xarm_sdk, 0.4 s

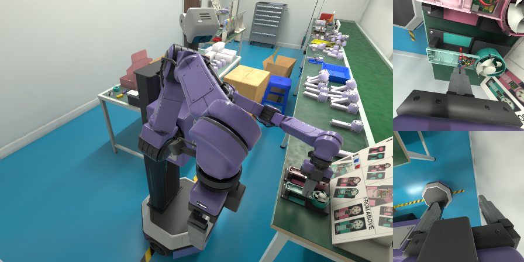R 368 -440 344, 0 0 -100, 0 -100 0, 94. L 594 -2 66, 2 -37 -93, 100 6 0, 2. Base. Camera 433 -645 720, -37 70 -61, 87 50 5
right.set_servo_cartesian([367.6, -440.5, 343.9, 179.9, 0.0, 0.0])
right.set_gripper_position(850)
left.set_servo_cartesian([594.2, -2.3, 66.4, -179.9, 22.0, 93.6])
left.set_gripper_position(19)
base.move(0.0, 0.0, 0.0)

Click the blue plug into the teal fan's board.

right.set_servo_cartesian([367.7, -440.8, 343.6, 180.0, 0.0, 0.0])
left.set_servo_cartesian([601.4, -20.6, 53.8, -180.3, 14.1, 93.9])
left.set_gripper_position(1)
